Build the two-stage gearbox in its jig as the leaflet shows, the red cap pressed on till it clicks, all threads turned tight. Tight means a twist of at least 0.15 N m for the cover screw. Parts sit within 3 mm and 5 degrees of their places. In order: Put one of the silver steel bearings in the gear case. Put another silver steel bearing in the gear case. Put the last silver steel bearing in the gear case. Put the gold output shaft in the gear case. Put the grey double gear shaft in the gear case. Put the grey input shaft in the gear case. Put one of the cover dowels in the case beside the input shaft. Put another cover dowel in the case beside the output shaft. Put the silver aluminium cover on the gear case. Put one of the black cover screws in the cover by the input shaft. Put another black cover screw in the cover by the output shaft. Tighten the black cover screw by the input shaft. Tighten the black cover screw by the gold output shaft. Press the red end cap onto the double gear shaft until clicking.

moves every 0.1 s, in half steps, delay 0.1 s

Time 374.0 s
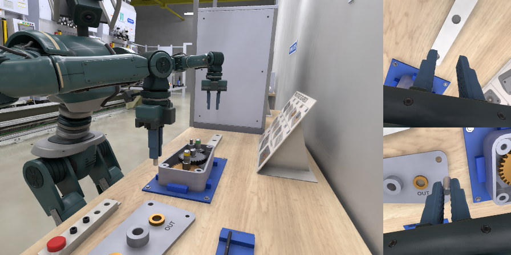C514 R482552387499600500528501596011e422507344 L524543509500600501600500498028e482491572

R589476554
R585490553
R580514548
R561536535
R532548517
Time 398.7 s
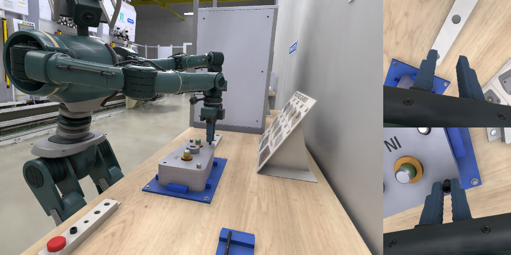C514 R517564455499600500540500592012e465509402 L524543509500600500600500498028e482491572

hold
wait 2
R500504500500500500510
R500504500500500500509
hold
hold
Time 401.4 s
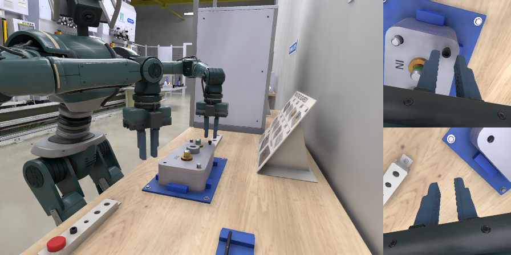C514 R468556386500600501580499559021e406505339 L518561456499600501596501472022e498497528

R436508414498518500500
R438508414500518500500
R438508414500520502500
R442510417500522502500
R446522425500518500500
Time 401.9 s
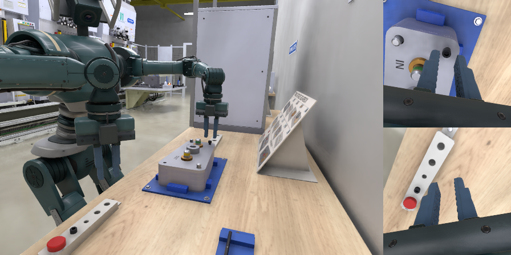C514 R451559362500600501590500543021e378501337 L518561456499600501596501472022e498497528

R455544437500512500500
R466554455
R483554477498502502500
R495546491
R500534498500500500500
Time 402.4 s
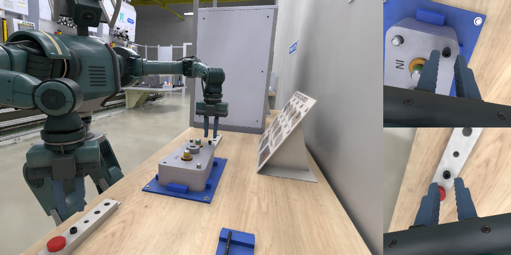C514 R442571349499600501593500536021e370500339 L518561456499600501596501472022e498497528

R500520500
hold
R500502500
hold
hold
hold
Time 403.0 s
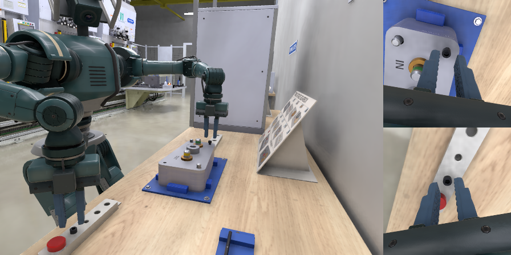C514 R442575349500600501593500536021e370500339 L518561456500600501596501472022e498497528

R500508502
R500518502
R500522502
R502520500
R502512500
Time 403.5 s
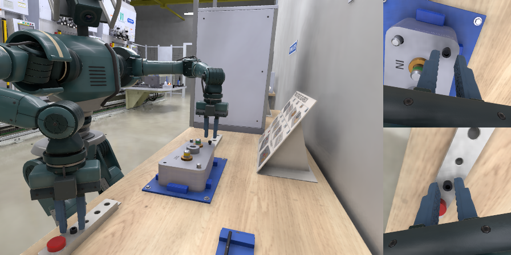C514 R442579349500600501593500536021e371501339 L518561456500600501596501472022e498497528

hold
hold
R498500500500500500479
hold
hold
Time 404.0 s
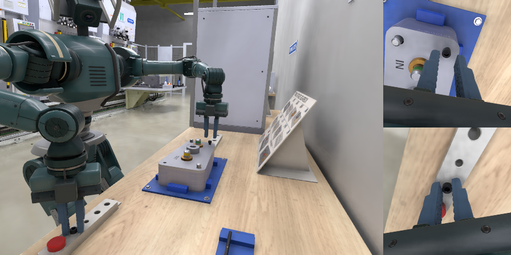C514 R442580349500600501593500536012e372501338 L518561456499600501596501472022e498497528

hold
R500496500
R500482500
R502464502
R503446505
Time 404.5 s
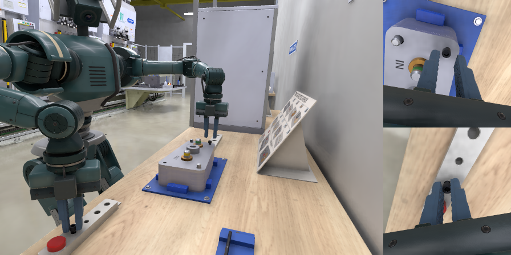C514 R442576350500600501593500536012e371500339 L518561456499600501596501472022e498497528

R508436511
R517438525500494500500
R526444540500486500500
R533458549500478500500
R536472556500470500500
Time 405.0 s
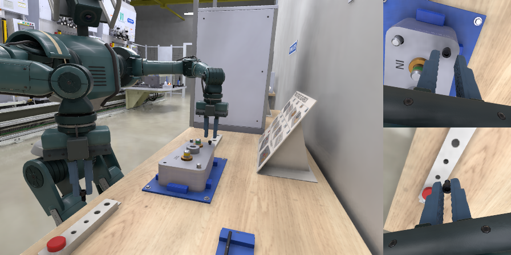C514 R447560358500600501589500545012e375501338 L518561456500600501596501472022e498497528

R543478567500464500500e568508490
R549476576500464500500e582506494
R553474579500466500500e591506499
R553476581502466500500e596504506
R553476581502464500500e597504512
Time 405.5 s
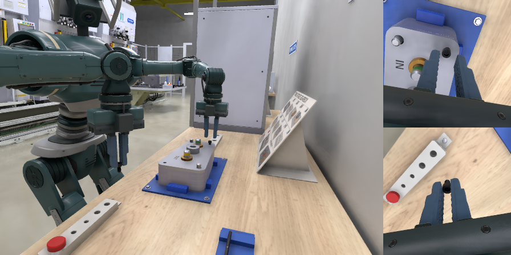C514 R460553378499600500569500573012e398503337 L518561456500600501596501472022e498497528

R551476578500464500500
R551474580500466500500 L500500500
R549476578500466500500
R543480567500464498500
R536490558502466498500
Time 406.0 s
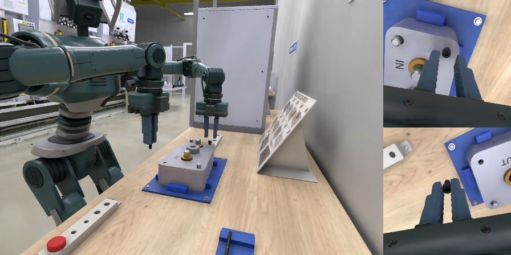C514 R473547399499600500540501592012e423503345 L518561456500600501596501472022e498497528

R533512551502476500500
R530532545500486500500
R518544527
R506546511500498498500
R502536502
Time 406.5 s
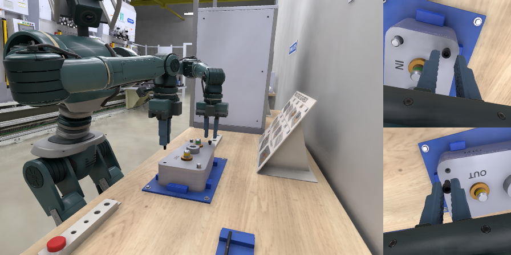C514 R480555409499600500528500596012e433507351 L518561456499600501596501472022e498497528

R500526502
R500514500
hold
hold
R500506500 L500510500
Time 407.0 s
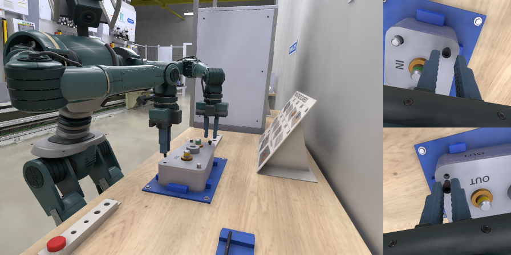C514 R480558409500600500528500596012e433509351 L517561456500600501596501472022e498497528

R498514498 L500518502
R498516498 L500522502
R500514500 L498520500
R500516500 L498512500
R500516500 L500504500500500500478
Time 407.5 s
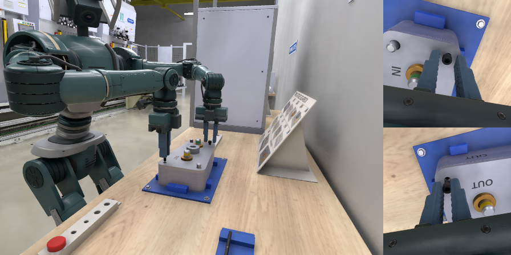C514 R479563409500600500528500596012e432511351 L517566456499600501596501472022e498499528

R500516500
R500514500
R500508500
hold
hold
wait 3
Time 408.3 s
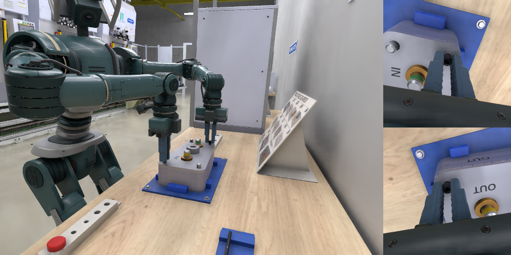C514 R479565409500600500528500596012e432512351 L517566456500600501596501472011e499499527

R500504500500544502500e502496500 L500500500500544500500
R500504500500590502500 L500500500498590500500
R500504500500606500500 L500500500498604500500
R500504498500606500500 L500500500500604500500
R500504498500606500500 L500500500500602498500
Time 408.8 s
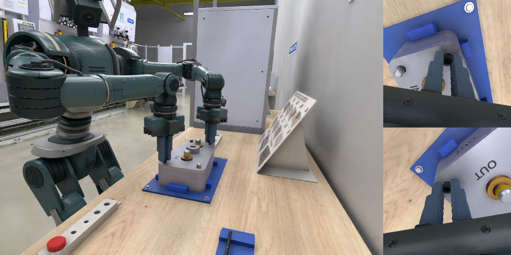C514 R480565409499600500585501553012e432512351 L517566456499600500552501415011e499500528

R500504498498608500500 L500500500500604498500
R498504498498606500500 L500500500500604500500e500496500
R498504498500606500500 L500500500500604500500
R498504498500608500500 L500500500500604500500
R498504498500606502500 L500500500500604500500
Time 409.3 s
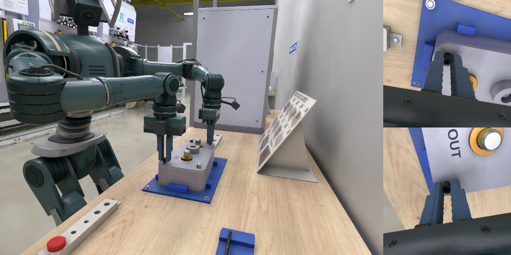C514 R480565409500600500590500456012e432514352 L517566456500600500457500410011e498500528

R498502498500606502500 L500500500500604500500
R498502498500606500500 L500500500500602500500
R496502497498606500500 L500500500500604498500
R496502499500606502500e500504500 L500500500498604500500
R496502499500606502500 L500500500500604500500
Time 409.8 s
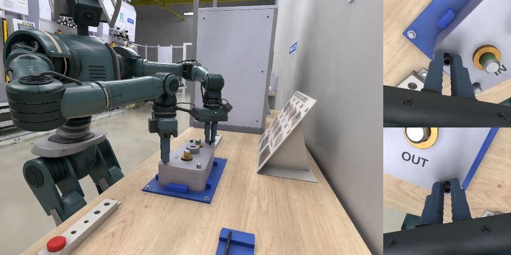C514 R480565409500600501511501401012e431517352 L517566456499600500401499487011e498500528

R496502499500606502500 L500500500500604498500
R496502499500606502500 L500500500500604500500e502492500
R496502499500606502500 L500500500500602500500
R496502499500606502500 L500500500500604500500
R496502499500606502500 L500500500500604500500
